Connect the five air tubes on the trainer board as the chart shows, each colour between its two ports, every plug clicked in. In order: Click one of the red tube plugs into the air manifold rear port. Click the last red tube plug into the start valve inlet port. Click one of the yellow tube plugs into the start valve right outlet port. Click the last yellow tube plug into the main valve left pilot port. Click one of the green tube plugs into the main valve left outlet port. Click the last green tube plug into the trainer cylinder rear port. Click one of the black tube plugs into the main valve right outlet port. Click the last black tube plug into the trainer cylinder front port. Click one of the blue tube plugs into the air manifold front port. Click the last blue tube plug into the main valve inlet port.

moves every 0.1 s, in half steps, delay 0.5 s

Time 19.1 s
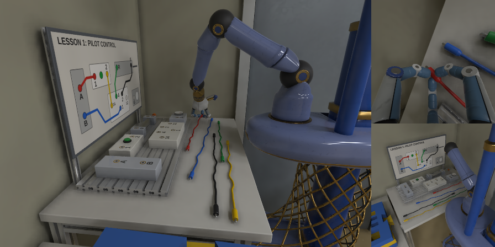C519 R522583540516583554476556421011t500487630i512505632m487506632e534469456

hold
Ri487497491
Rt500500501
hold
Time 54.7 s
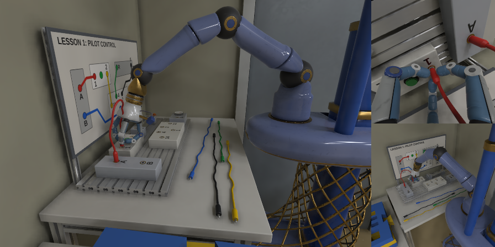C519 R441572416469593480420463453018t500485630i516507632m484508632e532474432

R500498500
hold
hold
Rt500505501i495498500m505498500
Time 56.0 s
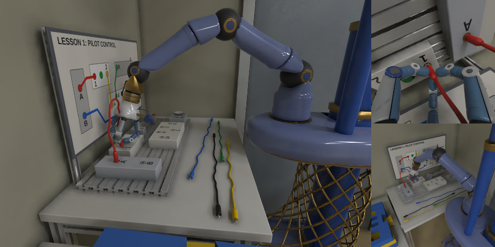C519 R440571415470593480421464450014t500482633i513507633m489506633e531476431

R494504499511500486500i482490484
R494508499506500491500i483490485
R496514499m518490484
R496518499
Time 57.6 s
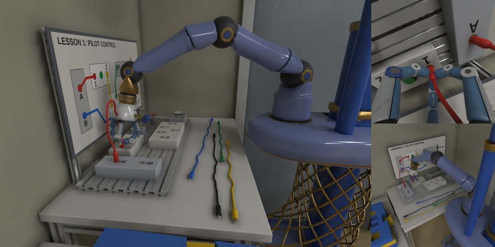C519 R440573415479597486418475448009t500484633i510506631m490505631e529481429

R500498500t500500499i499500500m501500500
Rt500499500i500501500m499500500
Rt500498500i501501500m499501500
R502500502t500498500i501501499m499501499
R505498503t500497499i502501499m498501499
R518494512t500493500i508505500m491505500
R532488521t500489500i514508500m485509500
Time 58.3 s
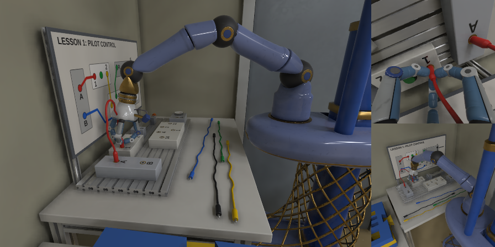C519 R440572415478597486419474448011t500484633i511506632m490505632e529481429

R549480530t500492500i515509500m486508500
R559474539i507504501m493504501
R570468547505492495500i501501501m499501501
R581466553509482487500
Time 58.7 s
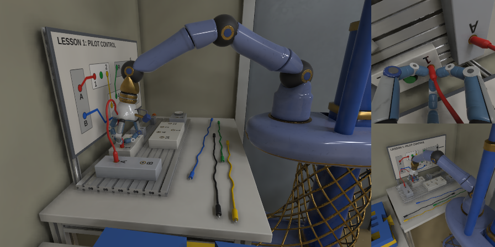C519 R442572416478597486419474448020t500479633i515508632m486508632e530479429

R589468555512474482500i498499500
R597474555516468481500
R604482550519466479500e545458501
R609490545520466480500e544462495
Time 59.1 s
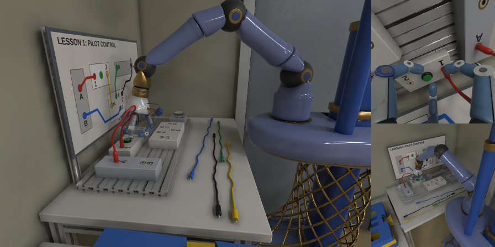C519 R454567424479597486420475446043t500471633i526515633m474515633e538465433

R613498537520466480500e546464493
R614504533520468482500
R616508530519470486500
R616512530521470488500
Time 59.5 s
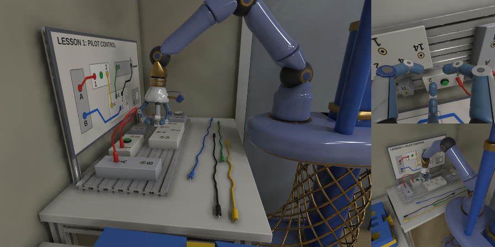C519 R475561436492599493432490428041t500471633i525515633m475514633e548454436

R617518526521472488500
R614524521520474490500
R610530520518474491500
R604534519518476491500
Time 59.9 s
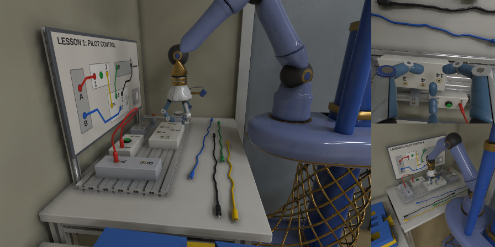C519 R499562443503600507450507414041t500471633i525514633m475514633e559446436

R591538516518478493500
R575542511515480495500
R558544508511488496500
R540546504507492497500
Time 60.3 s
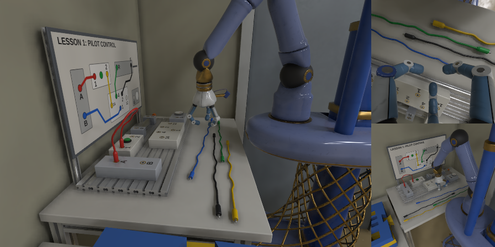C519 R524567449506598521469522407041t500471633i525514633m475514633e569441434

R522544502
R510536502
R504520501
hold
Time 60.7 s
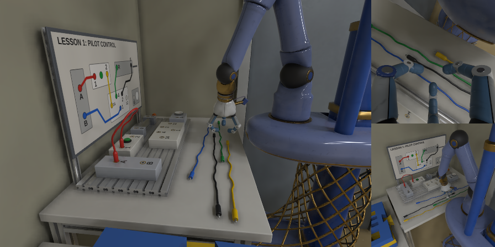C519 R539575452505595532483532407041t500471633i525514633m475514633e571441430

R500500500
hold
R500502500t500503500i498498500m503499500
R502514502t500505500i496497500m505497500
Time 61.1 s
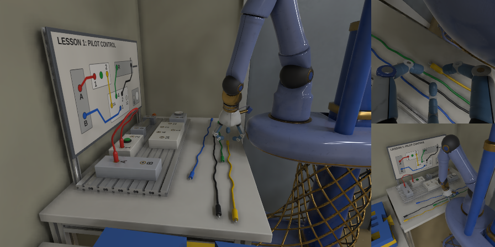C519 R543584452506594534485534407041t500471633i525514633m475514633e563447422

R504524503t500505500i496497500
R504526503t500501499i498499499m502498499
R504522501t500506496i490495494m510494494
R508512500502502500500t500499500i499500500m501500500
R513504497504502499500t500503499i493496497m507496497
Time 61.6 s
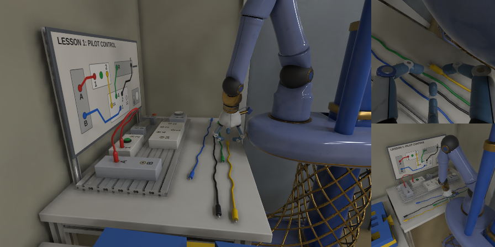C519 R544584452506594534485534407040t500472633i524514633m476514633e563447422

R518502493507504497500t500499502i503502503m496502503
R519502496509506498500m497502502
R519500496515508497500e514518452
R517500495519508496500i502501501e515524446
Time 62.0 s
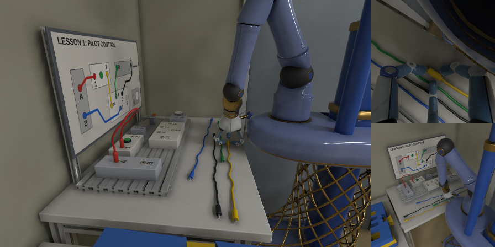C519 R544589453506594534485534407028t500477631i519511631m481511631e558452418

R511500496517506497500e508518463
Re501508484
R502500500
hold
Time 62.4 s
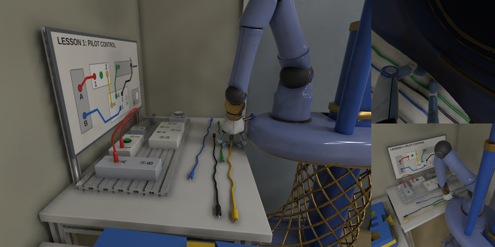C519 R548590452508592538483539409026t500478632i517510632m482510632e559454413

hold
hold
R496502501509504498500
R494506501517506495500
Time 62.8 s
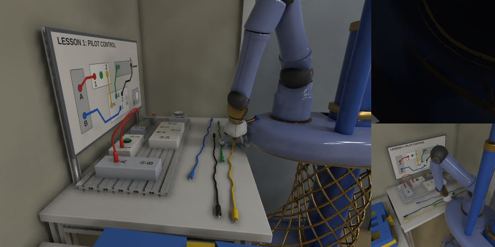C519 R550590452511587547480548415028t500478632i519511632m481511633e561457405

R494504499513502497500
R498504500
hold
Ri500503501m498503502
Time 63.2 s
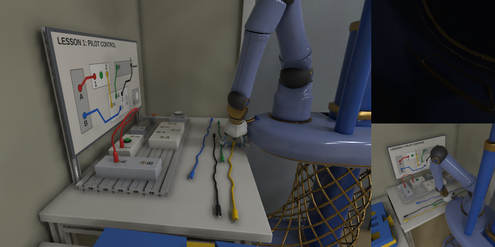C519 R550590452512587548479549415028t500478632i519511632m481511633e561458404

Rt500503500i498501501m501501501
Rt500505500i496500501m503499501
Rt500505500i496499501m504499501
Rt500504500i495499500
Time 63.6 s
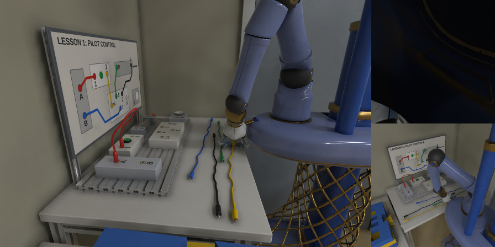C519 R550590452514583553479555419027t500478632i519509632m482509632e561460401

Rt500504500i495499500m505499500
Rt500498500i495499500m505499500
Ri496498500m500501500
Ri498499500
Rt500503499i496499498m505499498
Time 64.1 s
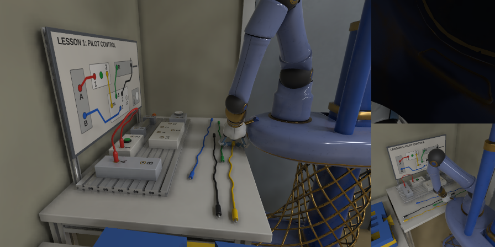C519 R550590451514584553479555419020t500483632i517508632m484508632e561460401

Rt500506498i495498496m507498496
Rt500506498i494498496m508497496
Rt500503499i496499497m505499497
R500500502t500501500
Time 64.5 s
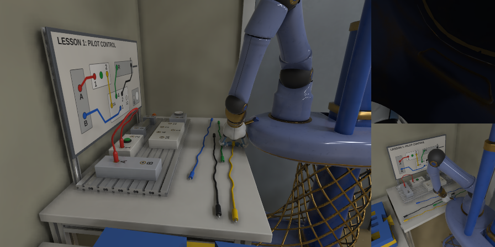C519 R550590452514583553479555419016t500481632i513506633m486507633e561461401

R500494502i495499497
R500482502m506498497
R498468502t500501500i494498496
R494460501t500502500i493498496m507498496
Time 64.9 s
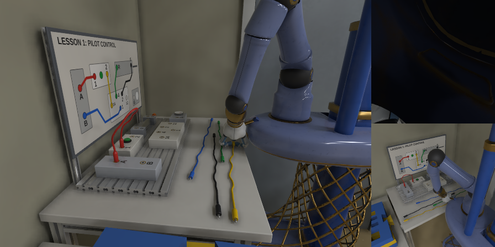C519 R550590452514583554479555419013t500485631i512506632m487506632e561461401

R479460502i492498495m508498495
R466464505t500502499i491497495m509497495
R462470507t500502499i490497494m510497494
R468476506i490497493
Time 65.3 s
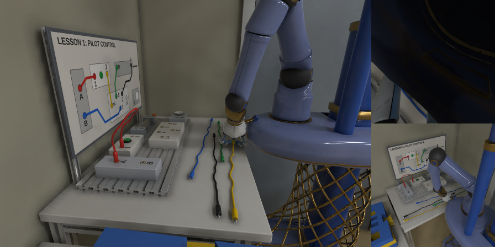C519 R549588452514583554479555419013t500485631i512506632m487506632e562459402

R481486502502500500500t500503499i489497492m511496493
R494494501i488496492m512496492
hold
hold
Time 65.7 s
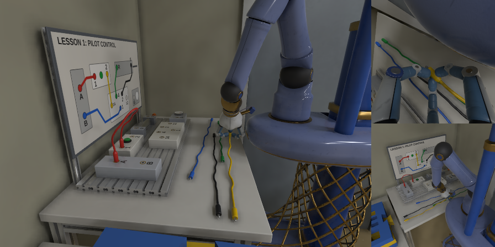C519 R543579453514583553479555419012t500486630i512505632m487506632e565451410

Ri487497491m513496492
Rt500501500
R500502500m513496491
hold
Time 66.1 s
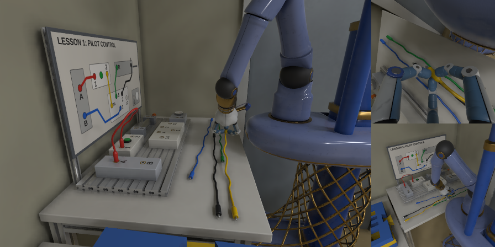C519 R541577453514583554479556420011t500488630i512505632m487506632e566451411

Ri487498491m513497491
hold
hold
Rt500500501m514497491
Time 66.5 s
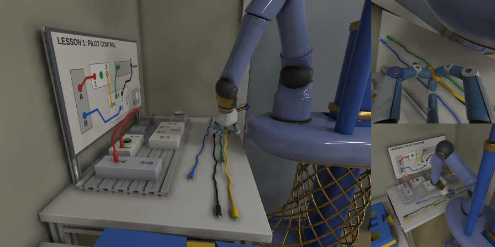C519 R541577453514583554479556420011t500488630i512505632m487506632e566451411

R497496505498498500500
R483482521492494500500
R469468541483486503500i487499491m514497490
R454462556475480503500
R444462564470476506500i486499491
R433464566467476514500
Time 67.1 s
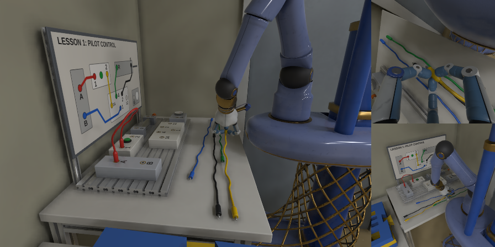C519 R541577453514583554479556420011t500488630i512505632m487506632e565451411

R428468563463478521500t500499502
R425472558461484523500
R422474551459488522500
R418478540457494522500
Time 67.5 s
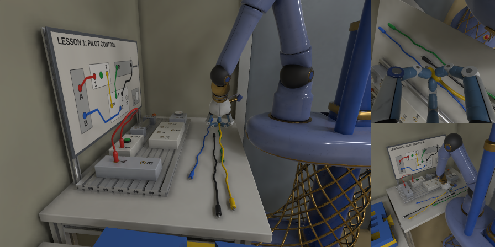C519 R531570464506592540490540409011t500488630i512505632m487506632e568442429

R414480529453498521500e479518583
R410484518451500519500i486499491
R409488508450502516500
R405490495449504512500
